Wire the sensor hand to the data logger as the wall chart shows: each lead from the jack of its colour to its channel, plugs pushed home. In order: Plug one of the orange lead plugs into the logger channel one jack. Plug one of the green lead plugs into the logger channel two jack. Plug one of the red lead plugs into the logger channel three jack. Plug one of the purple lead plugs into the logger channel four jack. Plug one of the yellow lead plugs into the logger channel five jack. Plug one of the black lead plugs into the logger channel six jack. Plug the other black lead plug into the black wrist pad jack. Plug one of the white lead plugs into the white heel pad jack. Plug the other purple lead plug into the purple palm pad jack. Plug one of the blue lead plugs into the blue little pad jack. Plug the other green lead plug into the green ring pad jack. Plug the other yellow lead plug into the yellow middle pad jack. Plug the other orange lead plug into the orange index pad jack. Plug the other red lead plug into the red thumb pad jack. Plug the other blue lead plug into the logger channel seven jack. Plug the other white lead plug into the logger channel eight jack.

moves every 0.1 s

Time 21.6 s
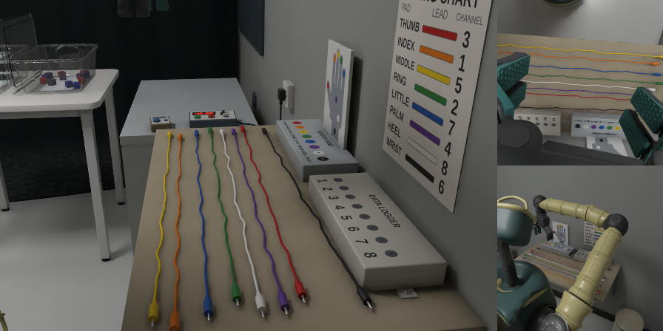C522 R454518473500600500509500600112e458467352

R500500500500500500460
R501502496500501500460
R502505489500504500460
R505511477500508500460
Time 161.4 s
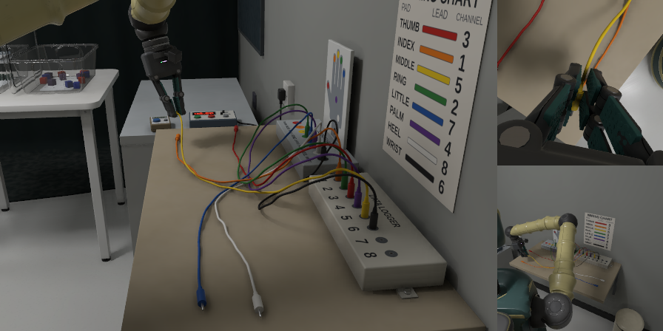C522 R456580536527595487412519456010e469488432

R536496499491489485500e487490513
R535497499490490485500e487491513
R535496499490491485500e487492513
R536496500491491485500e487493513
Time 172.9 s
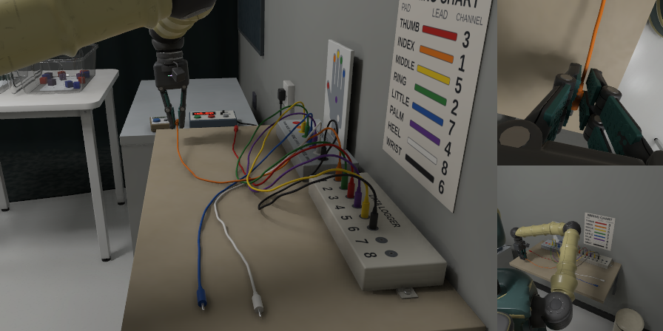C522 R454588542507600495401507487010e475501431

R514477500491489488500e483478516
R522486500491489487500e485484515
R527493501490489487500
R529496501490489487500
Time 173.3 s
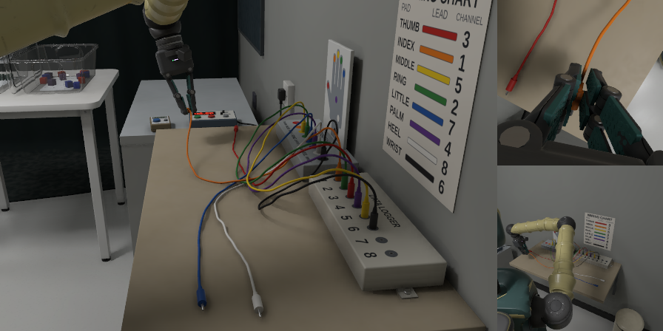C522 R461581542524596486406519471010e469493437

R529496501490489487500
R530496501490489487500e488494513
R531497500490490486500e489497513
R530497501490490486500
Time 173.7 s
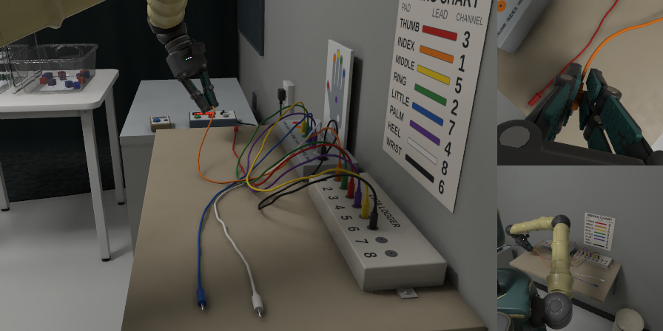C522 R475579542547585477419531451010e464491443

R530496501490490487500
R530496501489491487500
R532497500489491487500e488499514
R532497501488491486500e489502513
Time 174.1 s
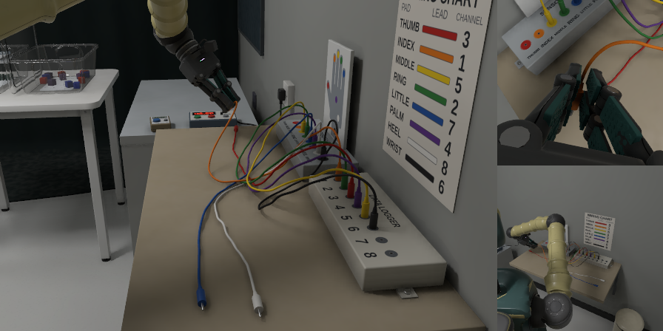C522 R487578543563573472431536437010e458489448

R531496501488492487500e490503513
R530496501488492487500e490503513
R532496501487492487500e490504513
R532497501487492488500e490506513
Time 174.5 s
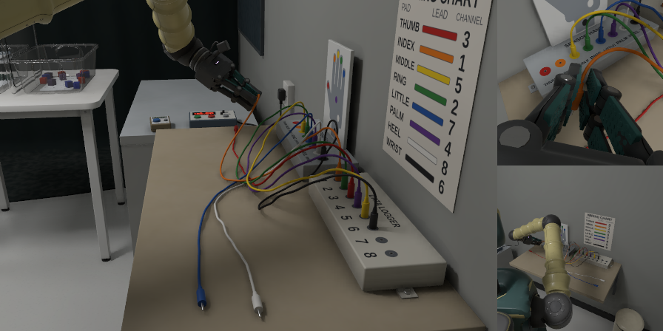C522 R502576543580551469448534422010e454490454

R532497501487492488500e491506512
R531496501486493488500e492508511
R531496501486493488500e493509511
R532497502486493489500e494511511
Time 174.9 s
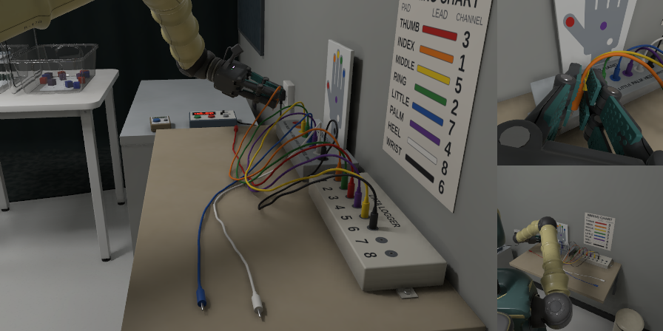C522 R516574544590530469462525411010e450494459

R530498502485493490500e495512510
R528500501485493490500e496513509
R520508501485493490500e495515510
R513515501486494491500e495518511
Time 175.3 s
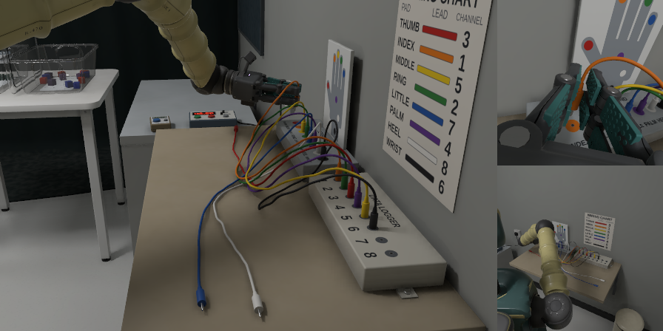C522 R527574544596510474473509404010e448500463

R506516500489495493500
R501513500493496496500
R500506500497498498500
hold
